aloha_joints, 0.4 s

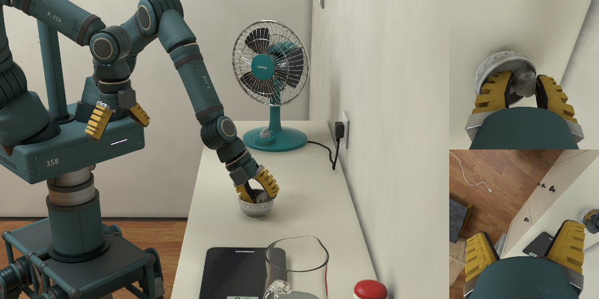R joints -3 28 13 100 -29 61 31, 539 -120 262, 0 0 -100, 0 100 0, 87. L joints -22 61 -28 92 -74 18 18, 685 184 48, 48 30 -82, 70 44 57, 37. Torso joints 101. Camera 1635 -784 727, -69 62 -38, 67 74 -2
[-0.377, 1.068, -0.489, 1.603, -1.286, 0.308, 0.322, 0.42, -0.061, 0.492, 0.220, 1.743, -0.508, 1.072, 0.542, 1.00, 0.101]

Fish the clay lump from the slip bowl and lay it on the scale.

[-0.362, 1.061, -0.475, 1.603, -1.276, 0.308, 0.303, 0.30, -0.061, 0.492, 0.220, 1.743, -0.508, 1.072, 0.543, 1.00, 0.101]
